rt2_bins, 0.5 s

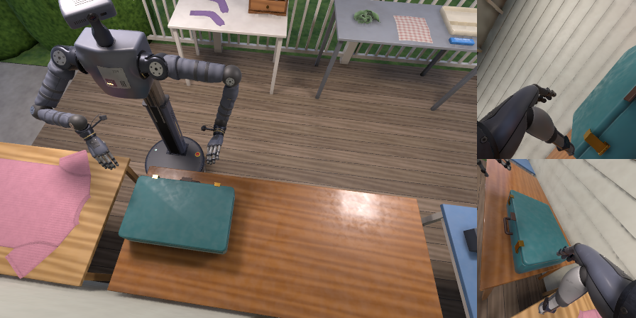R 417 -29 311, 7 7 -99, 69 72 10, 96, tips 15 -12 123, 21 106 124, 4 107 126, -13 107 122, -28 103 103. L 337 487 258, 78 16 -61, -63 22 -75, 96, tips 15 12 123, 21 -106 124, 4 -107 125, -13 -107 122, -28 -104 102. Base. Camera 908 694 1392, -46 -6 -88, -13 99 0

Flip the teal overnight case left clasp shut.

0 126 124 129 128 128 128 0 128 128 128 128 128 128 128 128 128 128 128 128 128 128 128 128 128 130 128 129 127 0 128 128 128 128 128 128 128 128 128 128 128 128 128 128 128 128 128 128
